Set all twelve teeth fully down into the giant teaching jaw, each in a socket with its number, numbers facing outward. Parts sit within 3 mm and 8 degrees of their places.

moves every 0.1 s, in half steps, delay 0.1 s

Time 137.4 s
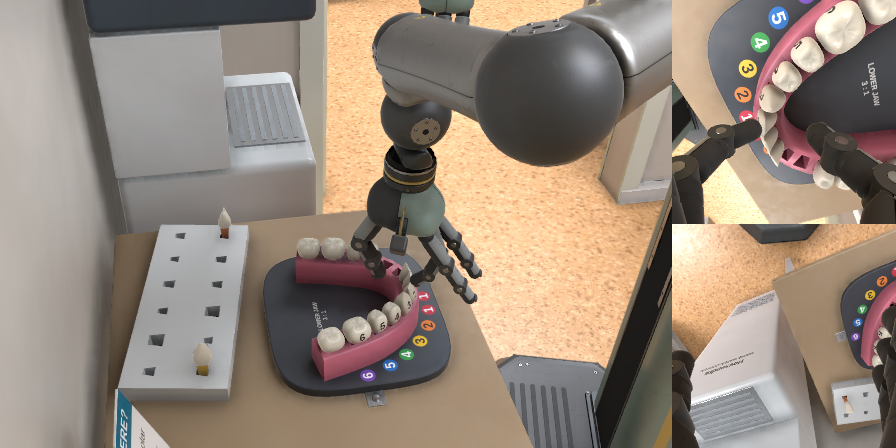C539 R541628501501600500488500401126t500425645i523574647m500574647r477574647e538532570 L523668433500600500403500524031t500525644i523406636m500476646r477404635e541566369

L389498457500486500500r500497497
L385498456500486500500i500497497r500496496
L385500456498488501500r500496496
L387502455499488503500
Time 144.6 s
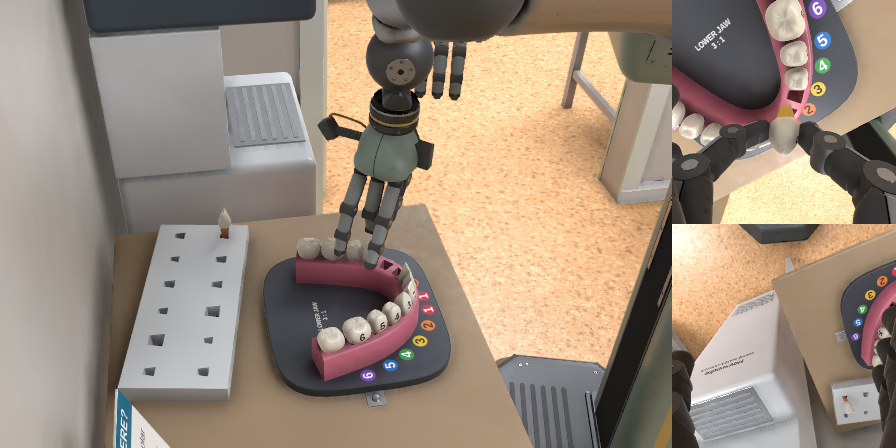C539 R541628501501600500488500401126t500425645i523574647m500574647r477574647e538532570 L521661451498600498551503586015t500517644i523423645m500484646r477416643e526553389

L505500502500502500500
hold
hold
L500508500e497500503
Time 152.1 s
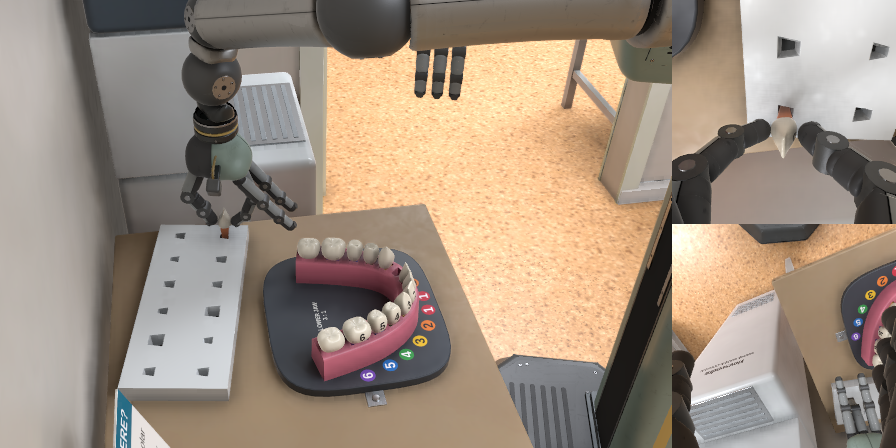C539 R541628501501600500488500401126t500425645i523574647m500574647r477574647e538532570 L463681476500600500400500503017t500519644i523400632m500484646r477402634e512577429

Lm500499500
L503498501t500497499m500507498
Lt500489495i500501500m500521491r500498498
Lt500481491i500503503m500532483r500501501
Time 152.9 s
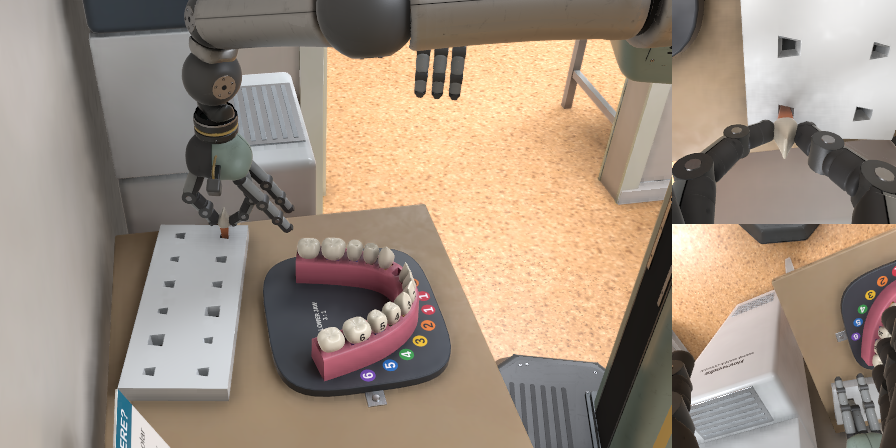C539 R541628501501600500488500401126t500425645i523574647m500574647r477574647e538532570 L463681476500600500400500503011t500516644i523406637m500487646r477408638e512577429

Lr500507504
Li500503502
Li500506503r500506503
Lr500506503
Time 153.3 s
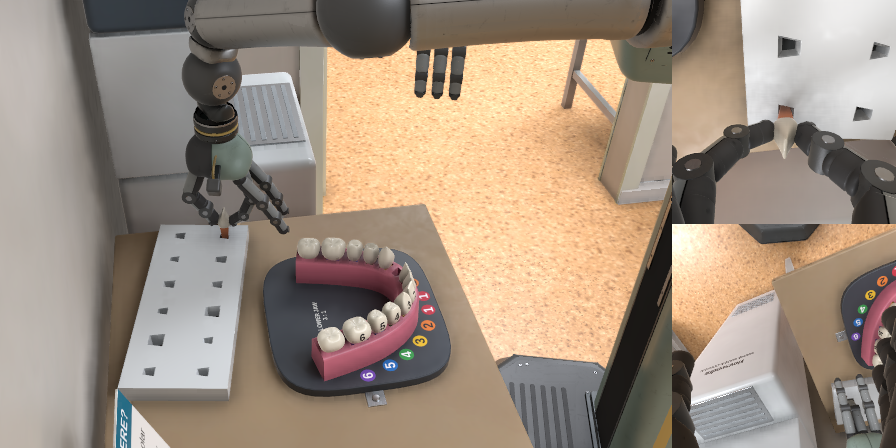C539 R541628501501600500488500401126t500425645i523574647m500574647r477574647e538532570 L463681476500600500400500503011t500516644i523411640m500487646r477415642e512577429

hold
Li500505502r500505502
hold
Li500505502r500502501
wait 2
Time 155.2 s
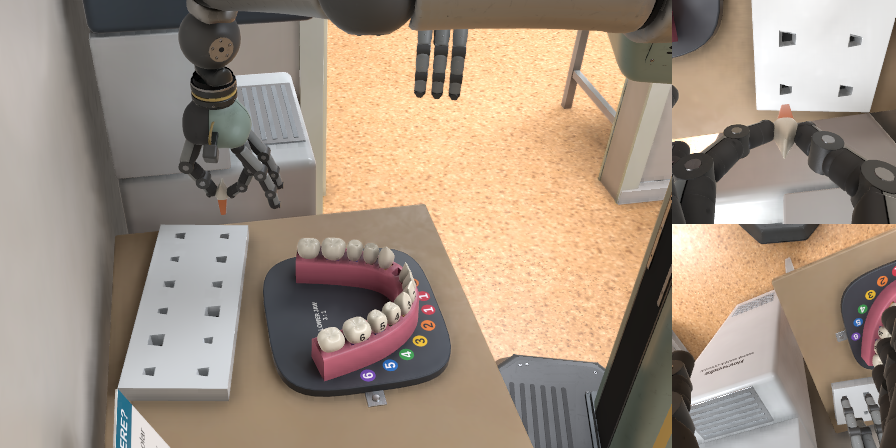C539 R541628501501600500488500401126t500425645i523574647m500574647r477574647e538532570 L464666476500600500400499506011t500516644i523422645m500487646r477422645e512570426

L548468480499550498500e509448468
L565488474499568498500e512458456
L573498468500580500500
L577500466498584501500e516484444
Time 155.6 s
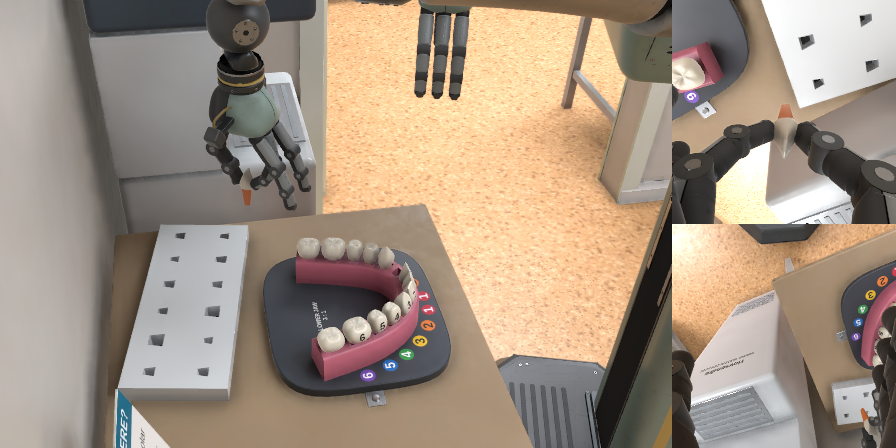C539 R541629501501600500488500401126t500425645i523574647m500574647r477574647e538532570 L475660471500600500412500547011t500516644i523422645m500487646r477422645e514559417

L581498465498588501500e517490446
L580498468499588498500e518484454
L578498468499588498500e519482458
L580500468498588501500
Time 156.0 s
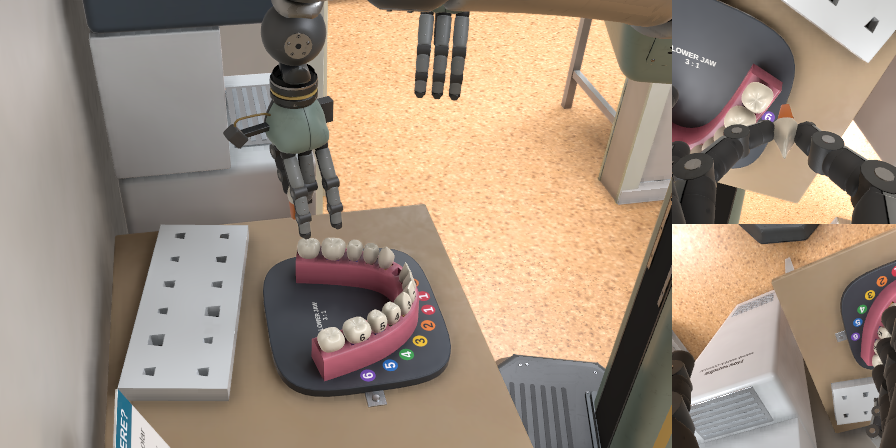C539 R541628501501600500488500401126t500425645i523574647m500574647r477574647e538532570 L492660463500600500460500592011t500516644i523422645m500487646r477422645e518554405

L580498468498586501500
L580498468497588499500
L580500468497588499500
L578502468499586498500
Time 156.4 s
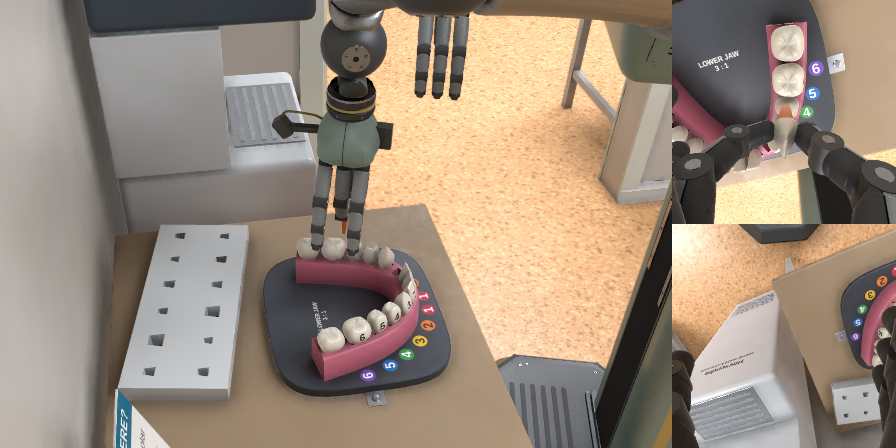C539 R541628501501600500488500401126t500425645i523574647m500574647r477574647e538532570 L510660456499600499527501596011t500516644i523422645m500487646r477422645e523551395

L570504471499578498500
L561506475498566501500e513518469
L543504483498548501500e509528475
L526504489499528498500e507520480
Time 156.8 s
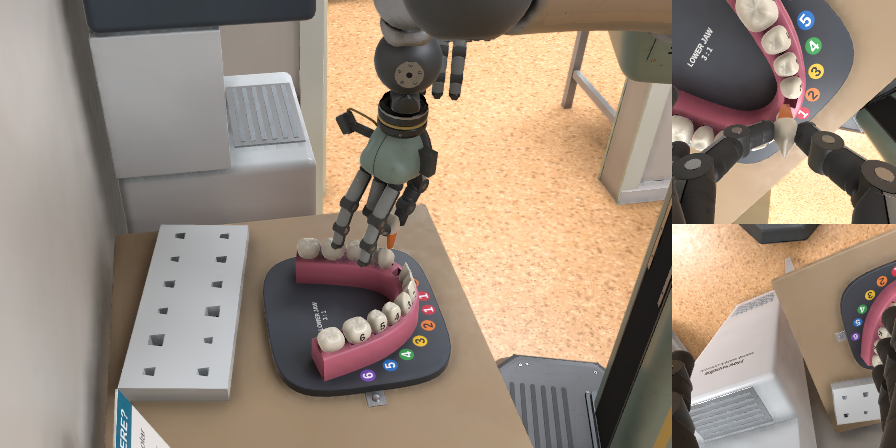C539 R541628501501600500488500401126t500425645i523574647m500574647r477574647e538532570 L524662449499600499573501568011t500516644i523422645m500487646r477422645e527552387

L513502495499512498500
hold
hold
L502498504500500500500
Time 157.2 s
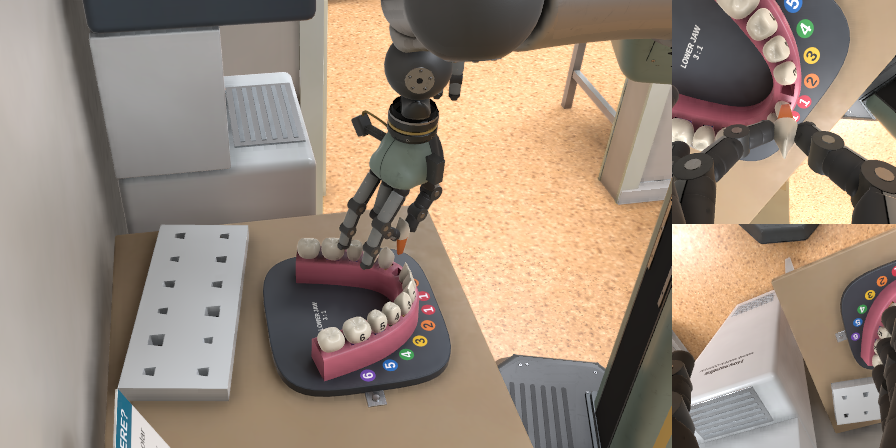C539 R541628501501600500488500401126t500425645i523574647m500574647r477574647e538532570 L526662448500600499579501561011t500516644i523422645m500487646r477422645e528555385

hold
L503504503
L502512504
L502524504
L502534504
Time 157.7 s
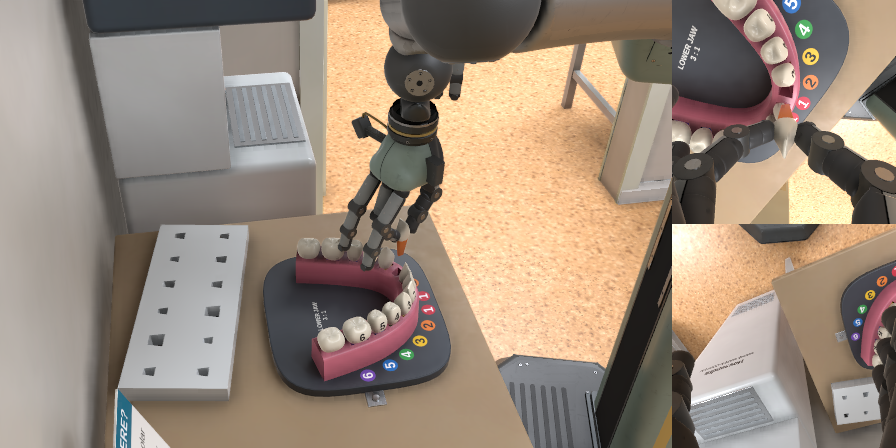C539 R541628501501600500488500401126t500425645i523574647m500574647r477574647e538532570 L526664449500600499579501561011t500516644i523422645m500487646r477422645e528556386

L503540501
L503538501
L501534502
L503528501500502500500
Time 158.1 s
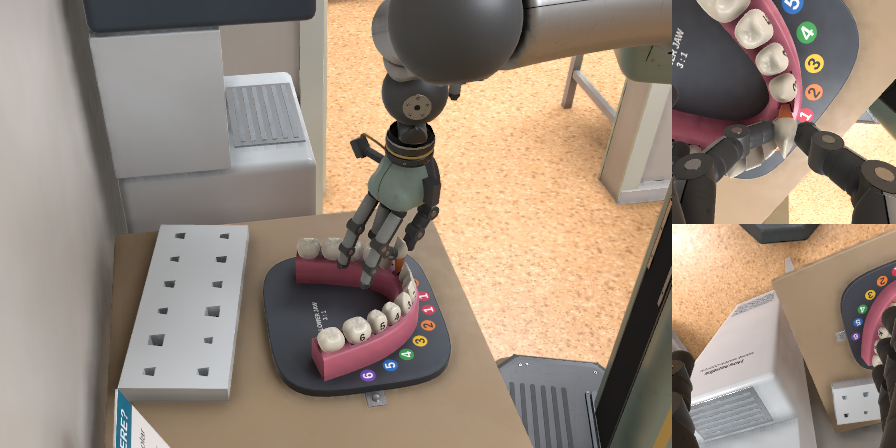C539 R541628501501600500488500401126t500425645i523574647m500574647r477574647e538532570 L526672449500600499579501561011t500516644i523422645m500487646r477422645e526562387

L503522501
L503520501
L502518499
L502514499
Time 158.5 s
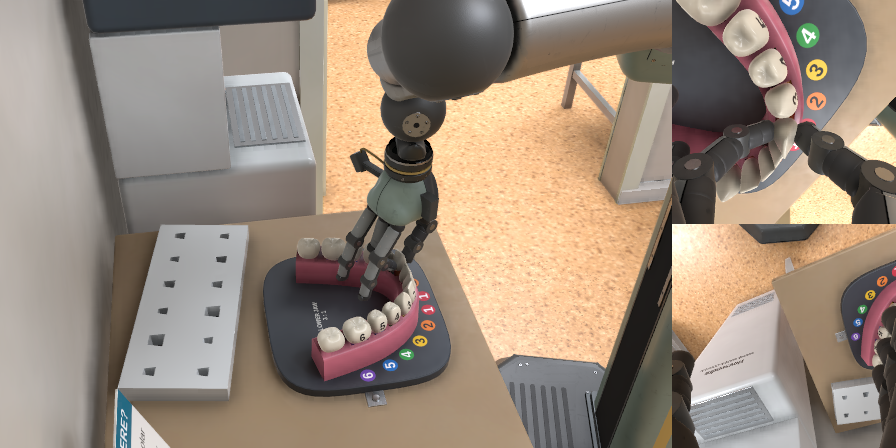C539 R541628501501600500488500401126t500425645i523574647m500574647r477574647e538532570 L526677449500600499580500560011t500516644i523422645m500487646r477422645e525565388

L503508501
hold
L502502499
hold
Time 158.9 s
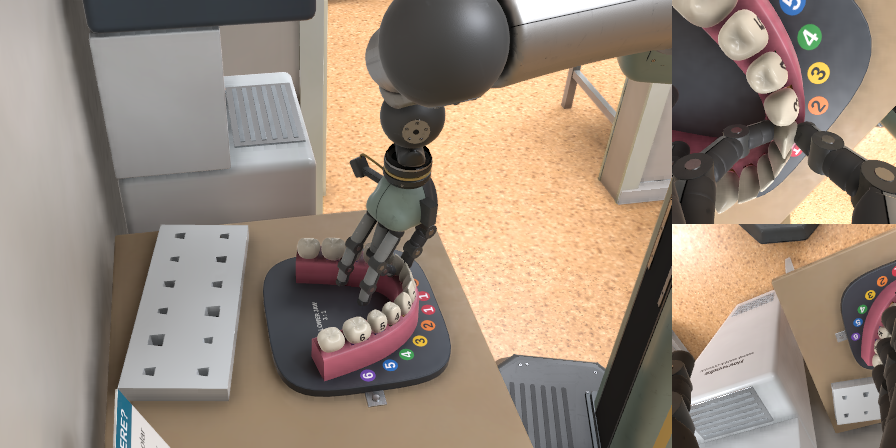C539 R541628501501600500488500401126t500425645i523574647m500574647r477574647e538532570 L526679449500600499580501560011t500516644i523422645m500487646r477422645e525566388

hold
L502500499t500489496m500517493
Lt500501500m500501500
L503498501m500499500
hold
L503498501t500500499
L502496499t500501500m500500499
L502490499t500505500i500498499m500495500r500498499
L503480501t500510500i500488494m500489500r500487493
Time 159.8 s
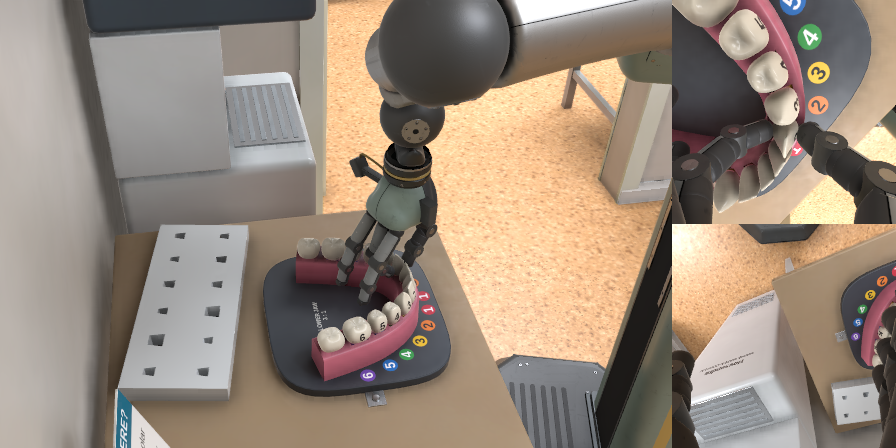C539 R541628501501600500488500401126t500425645i523574647m500574647r477574647e538532570 L526679449500600499580500560016t500518644i523422645m500485646r477422645e525566388

L503464501t500510501i500486492m500490501r500486492
L501450502t500506501i500483490r500484490e507464495
L494438502i500486490r500487491e509456496
L484432502i500490492r500490493e513456490
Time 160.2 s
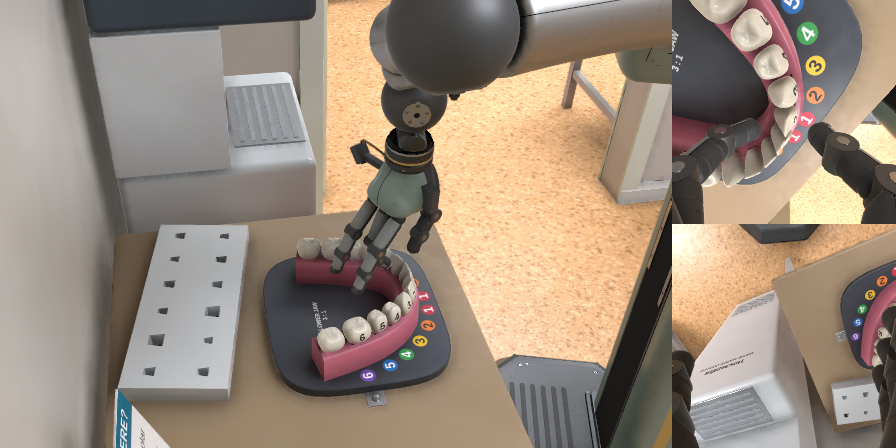C539 R541628501501600500488500401126t500425645i523574647m500574647r477574647e538532570 L526672449500600499580500561034t500527645i523408638m500475646r477409638e526561387

L463428504m500499500r500493495e514454492
L445428503500500500500
L437434504
L441446504r500498498
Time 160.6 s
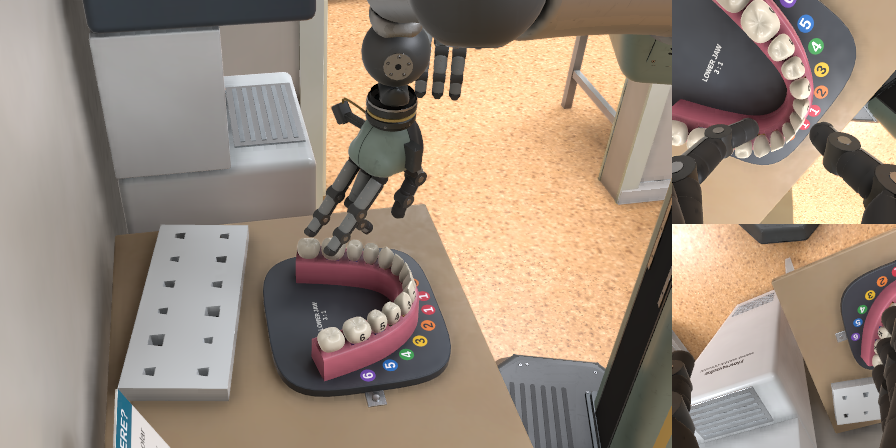C539 R541628501501600500488500401126t500425645i523574647m500574647r477574647e538532570 L518656449500600500580500561036t500528645i523403634m500474646r477399631e529551385

L457460505
L476476504i500496497
L490488502
hold
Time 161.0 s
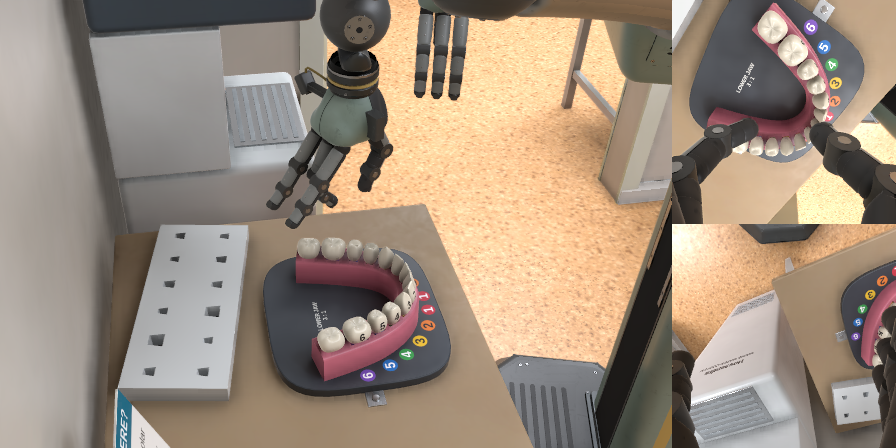C539 R541628501501600500488500401126t500425645i523574647m500574647r477574647e538532570 L508648450500600500579500561036t500528645i523403634m500474646r477399631e530547386

Li500496496
hold
Li500496497
Li500497498
Li500497497
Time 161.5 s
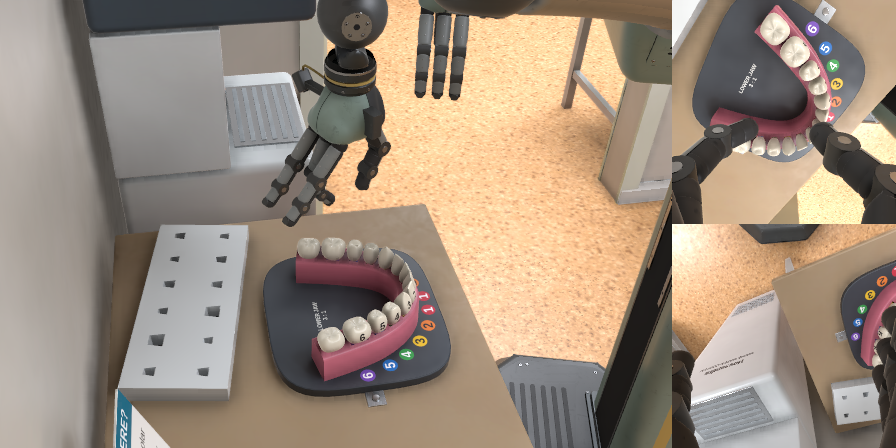C539 R541628501501600500488500401126t500425645i523574647m500574647r477574647e538532570 L507647450500600500579500561036t500528645i523400632m500474646r477399631e530547386

L502500504
Li500498498
hold
hold
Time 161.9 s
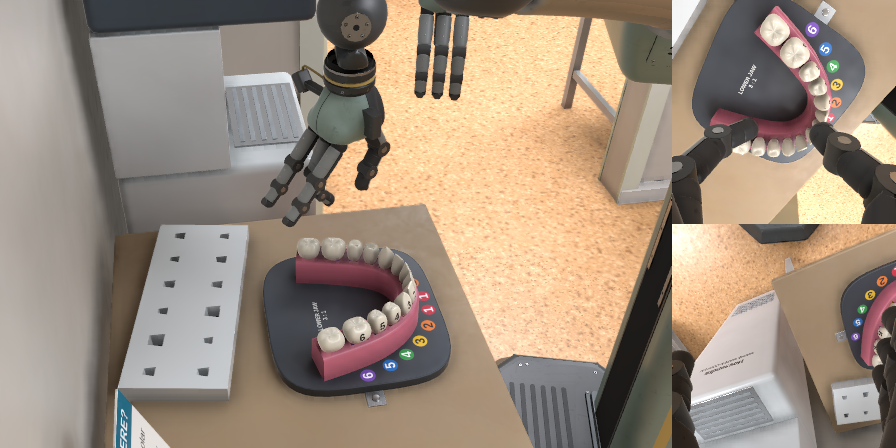C539 R541628501501600500488500401126t500425645i523574647m500574647r477574647e538532570 L507648450500600500579500561036t500528645i523400631m500474646r477399631e530547386

hold
hold
hold
hold
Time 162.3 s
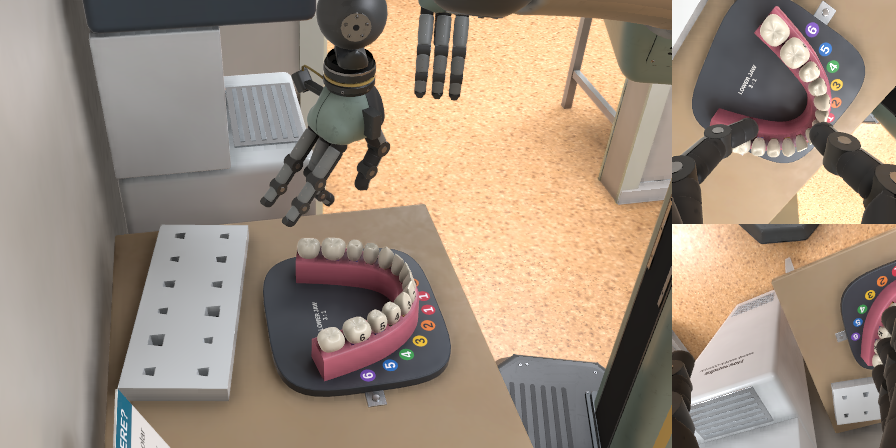C539 R541628501501600500488500401126t500425645i523574647m500574647r477574647e538532570 L507648450500600500579500561036t500528645i523399631m500474646r477399631e530547386

hold
hold
hold
hold
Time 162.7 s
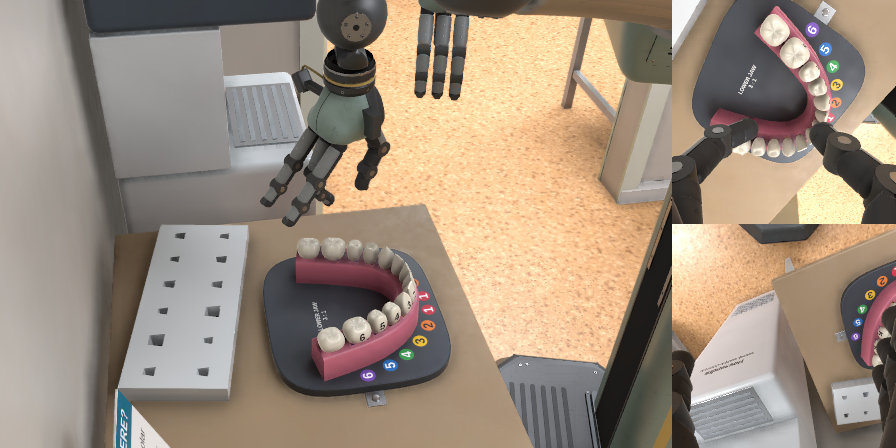C539 R541628501501600500488500401126t500425645i523574647m500574647r477574647e538532570 L507648450500600500579500561036t500528645i523399631m500474646r477399631e530547386

done
